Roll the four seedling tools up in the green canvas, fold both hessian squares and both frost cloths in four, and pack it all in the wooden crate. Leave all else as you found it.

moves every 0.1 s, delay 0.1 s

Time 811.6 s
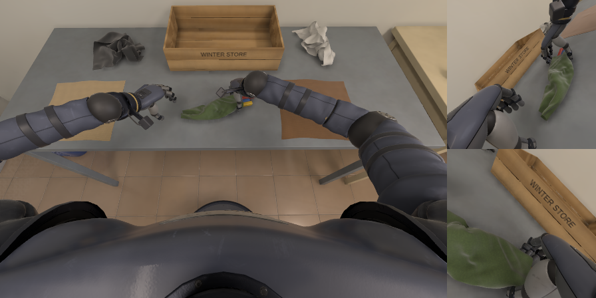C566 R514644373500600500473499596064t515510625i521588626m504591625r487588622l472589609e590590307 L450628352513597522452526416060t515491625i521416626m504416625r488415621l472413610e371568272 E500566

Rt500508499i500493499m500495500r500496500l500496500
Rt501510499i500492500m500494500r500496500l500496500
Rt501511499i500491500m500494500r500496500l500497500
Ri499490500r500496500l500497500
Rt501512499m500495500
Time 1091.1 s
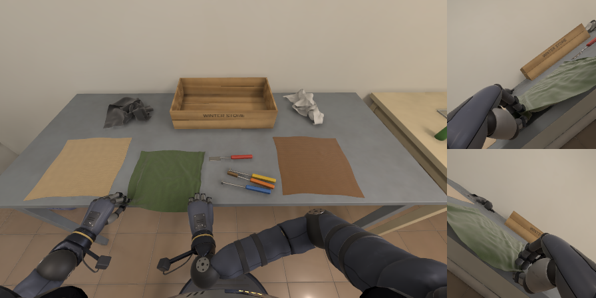C550 R477648315486578560487438577018t515530625i521563625m504564625r488563622l473562609e565617287 L415647315515579560486561422000t515452622i522444626m504446624r488451622l473449610e393595196 E500550

Rt500499500i500501500l500505500
R500500500t500501500
Rt500497500i500503500m500504500r500504500l500505500
R500499499i500504500
R501498496500501499500
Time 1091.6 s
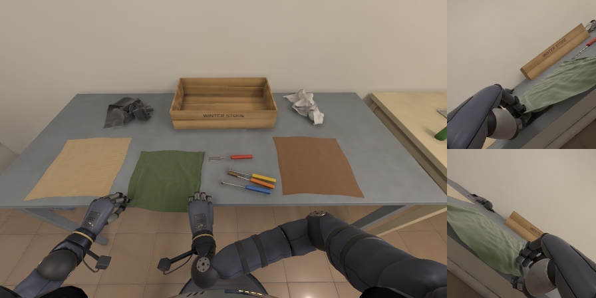C550 R477648315486578560487438577026t515526625i521567625m504568625r488568622l473570609e565617286 L416647315515579560486561422000t514452622i522444626m504446624r488451622l473449610e393595195 E500550

R505493485499502499500t500495500i500505500m500504500r500505500l500504500e503509486
R508487477498502500500t500497500i500503500m500503500r500503500e508515473
R511483481497503500500t500493500i500506500m500506500r500506500l500506500e509514473
R514481490496504499500t500497500i500503500m500503500r500503500l500503500e508510478
R519479502493506499500t500492500i500508500m500508500r500508500l500507500e509508480
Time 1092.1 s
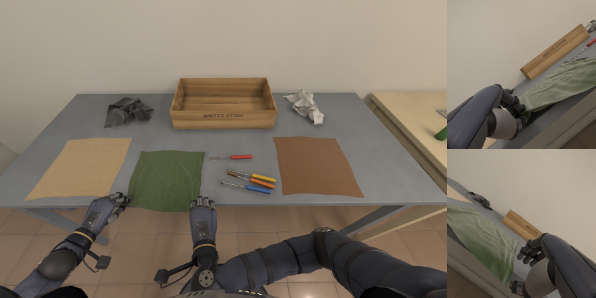C550 R482641306490582557490442581039t515520624i521574625m504574626r488575622l473577610e569623276 L415647315515579560486561422000t514452622i522445626m504446624r488451622l473449610e392595196 E500550

R525476511490507498500t500497500i500503500m500503500r500503500l500503500e510506485
R531476516489509498500t500491500i500508500m500508500r500508500l500508500e509506483
R535478519488510498500t500497500i500502500m500502500r500502500l500503500e505508476
R538484521487510498500t500491500i500509500m500509500r500509500l500506500e503508475
R539491522487509499500t500497500i500503500m500503500r500503500l500502499e505504487
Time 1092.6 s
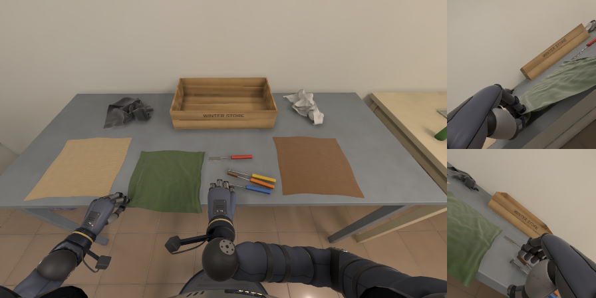C550 R498630313499592540501460592054t515512625i521581626m504581626r487582622l473584610e572626267 L415647315515579560486561422000t514453622i522445626m504446624r488451622l473449610e392595195 E500550

R540497524487509500500t500491500i500509500m500509500r500509500l500506499e510498501
R541501527488510501500t501496500i500503500m500503500r500503500l500503499e513495507
R540504529488509502500t501492500i500508500m500508500r500508500l500506498e514494507
R539507529488508502500t500495500i500505500m500505500r500505500l500505498e514494507 Li498515494
R536508527489508502500t500494500i500506500m500506500r500506500l500505498e513494507
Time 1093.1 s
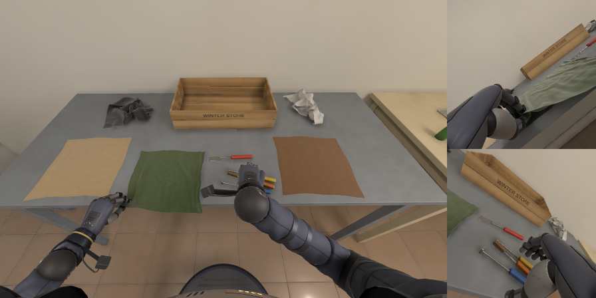C550 R520630327502599515518484597075t515502625i521592626m504592626r487593622l473592608e578626265 L415647315515579560486561422000t514453622i522445626m504446624r488451622l473449610e392595195 E500550

R532509524490507502500t500496500i500504500m500504500r500504500l500503499
R524508519493505502500l500502499
R517506513496504501500l499502499
R509503507498502500500
hold
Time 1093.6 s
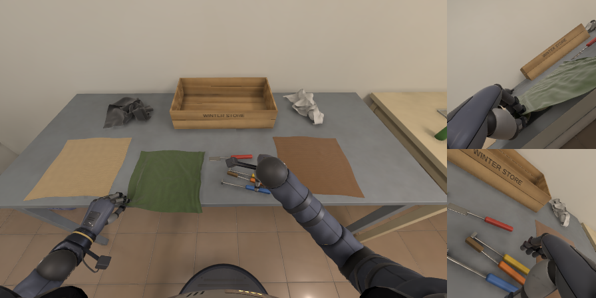C550 R534634337500600500528500596085t515496625i521597626m504597626r487598622l472598606e583623268 L415647315515579560486561422000t514453622i522445626m504446625r488451622l473449610e392595195 E500550

R500500500500500500500
hold
hold
hold
hold
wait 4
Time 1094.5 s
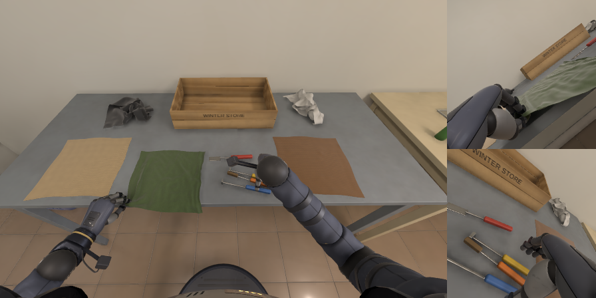C550 R534634337500600500528500596085t515496625i521597626m504597626r487598622l472598605e583623268 L415647315515579560486561422000t514453622i522445626m504446625r488451622l473449610e393595195 E500550

hold
hold
hold
hold
hold
